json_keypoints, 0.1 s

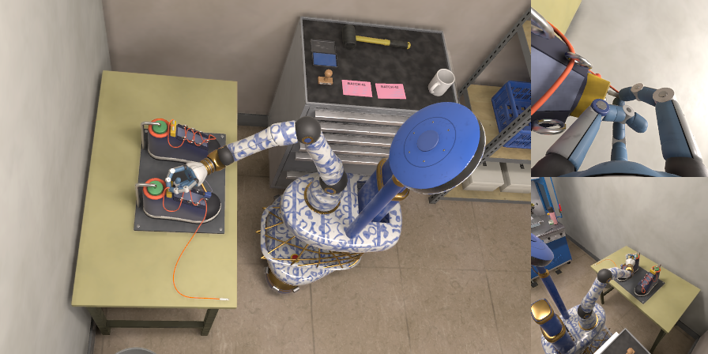R 689 150 220, 76 64 6, -3 -6 100, 14, tips 0 28 103, 8 3 136, -8 3 136. Base. Camera 627 930 1962, -14 -44 -89, -99 -2 17
{"arm": {"points": [597.0, 73.0, 213.5, 689.2, 151.1, 203.2, 688.2, 149.1, 237.5], "thumb": [0.0, 28.3, 102.7], "index": [7.9, 3.2, 135.7], "middle": [-8.2, 3.4, 135.6]}, "base": [0.0, 0.0, 0.000]}

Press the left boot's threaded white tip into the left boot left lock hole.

{"arm": {"points": [596.9, 73.1, 204.4, 688.9, 150.7, 200.6, 688.4, 149.6, 220.9], "index": [-2.6, -0.1, 128.9], "middle": [2.8, -0.2, 127.9]}}
